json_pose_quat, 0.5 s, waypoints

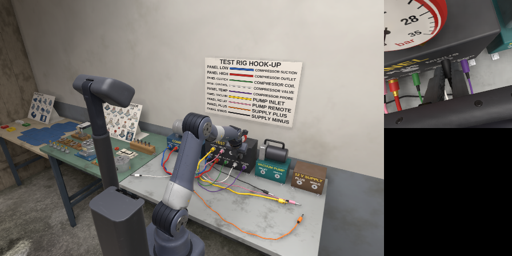R 656 -54 938, 50 0 -86, 0 -100 0, 13. Base. Camera -466 -441 1643, 77 49 -41, 52 -85 -3
{"arm": {"position": [0.656, -0.054, 0.938], "rotation": [0.001, -0.965, 0.002, -0.260], "gripper": 0.013}, "base": [0.000, 0.000, 0.000]}

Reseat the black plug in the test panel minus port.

{"arm": {"position": [0.619, -0.054, 0.940], "rotation": [0.000, -0.965, 0.003, -0.261], "gripper": 0.000}}
